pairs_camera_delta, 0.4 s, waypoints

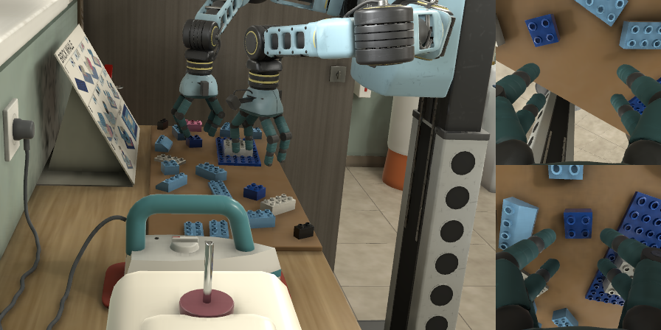R -119 -84 1666, -6 95 32, 93 -6 35, 43, tips 19 -30 131, 19 30 131, -19 30 131, -19 -30 131. L 21 -28 1437, -6 94 32, -69 -28 67, 76, tips 18 46 131, 19 -46 131, -19 -46 131, -19 46 131. Base. Camera 506, 6 -95 -31

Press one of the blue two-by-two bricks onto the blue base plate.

R: position x=+0 y=+0 z=+0 rotation rx=+0.0 ry=+0.0 rz=+0.0 thumb thumb_x=+0 thumb_y=+0 thumb_z=+0 index index_x=+0 index_y=+0 index_z=+0 middle middle_x=+0 middle_y=+0 middle_z=+0 ring ring_x=+0 ring_y=+0 ring_z=+0 | L: position x=+13 y=+30 z=-57 rotation rx=+2.4 ry=-46.5 rz=-15.7 grip=-1 thumb thumb_x=+0 thumb_y=+0 thumb_z=+0 index index_x=+0 index_y=+0 index_z=+0 middle middle_x=+0 middle_y=+0 middle_z=+0 ring ring_x=+0 ring_y=+0 ring_z=+0 | base forward=+0 left=+0 turn_left=+0.0
